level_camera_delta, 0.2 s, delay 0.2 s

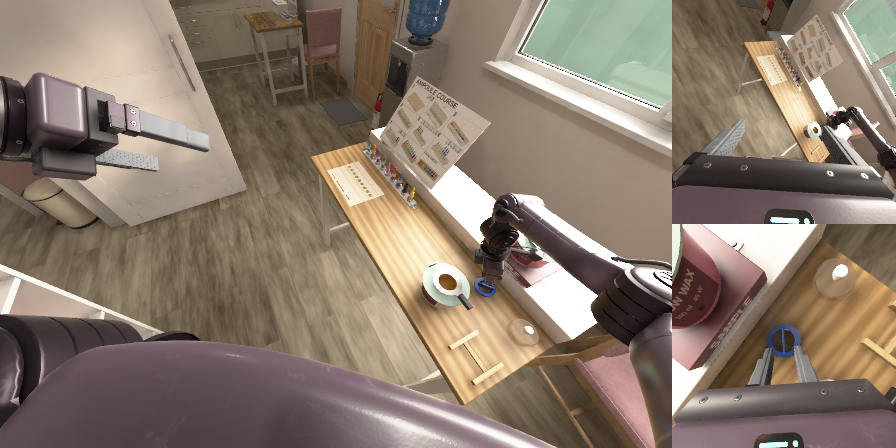R 477 687 316, 31 94 -15, -40 -1 -92, 29. L -218 192 262, 47 69 55, 88 -44 -21, 110. Base. Camera 768, 0 80 60, 100 0 0

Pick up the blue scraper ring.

R501504500501501500500 L500500500500500500500 B500500500
